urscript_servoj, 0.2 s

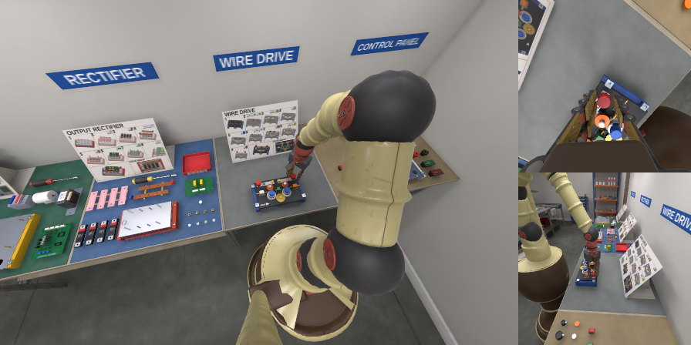R joints 15 -1 39 111 0 31 40, 435 -104 948, 0 0 -100, -82 -57 0, 34. Torso joints 254. Base. Camera 42 175 1730, 50 -12 -86, -23 -97 0
servoj([0.2548, -0.0170, 0.6755, 1.9427, 0.0055, 0.5377, 0.7008])
rq_move(190)
set_torso([0.254])
set_base([0.000, 0.000, 0.0000])

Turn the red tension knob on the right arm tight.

servoj([0.2556, -0.0154, 0.6759, 1.9412, 0.0031, 0.5390, 0.2397])
